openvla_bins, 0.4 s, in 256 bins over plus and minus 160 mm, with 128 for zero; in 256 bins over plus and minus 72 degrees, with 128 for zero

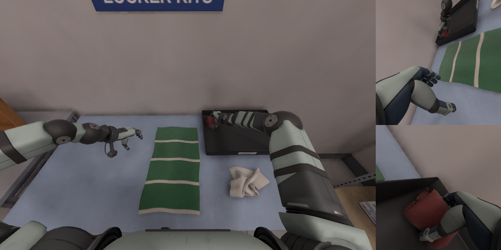R 178 -26 852, -5 47 88, -22 -86 45, 73, tips 13 -4 105, 18 82 105, 3 82 105, -10 82 102. L -251 82 588, 2 63 78, -59 63 -50, 62, tips 12 -2 104, 18 -76 105, 3 -76 106, -11 -76 102. Base. Head 0 50. Camera 1467, 0 -64 -77

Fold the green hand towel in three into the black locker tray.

127 127 127 128 128 128 229 128 128 128 128 128 128 128 128 128 128 128 128 136 118 152 129 116 114 195 128 128 128 128 128 128 128 128 128 128 128 128 128 128 128 128 128
